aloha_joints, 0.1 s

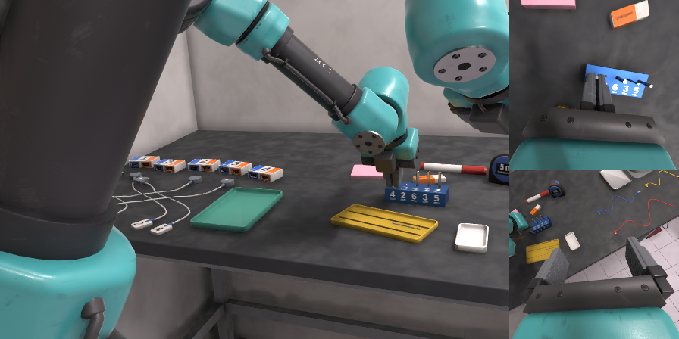R joints -5 17 121 53 -24 115, 591 -277 242, 82 -6 -57, -4 -100 3, 94. L joints -18 64 80 -68 36 87, 817 21 51, 45 14 -88, 29 -96 0, 3. Camera -36 -482 389, 66 69 -30, 70 -71 -8
[-0.315, 1.110, 1.405, -1.188, 0.637, 1.525, 0.03, -0.089, 0.296, 2.105, 0.923, -0.413, 2.013, 1.00]

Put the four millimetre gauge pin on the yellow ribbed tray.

[-0.321, 1.098, 1.403, -1.168, 0.645, 1.505, 0.00, -0.090, 0.296, 2.106, 0.923, -0.413, 2.013, 1.00]
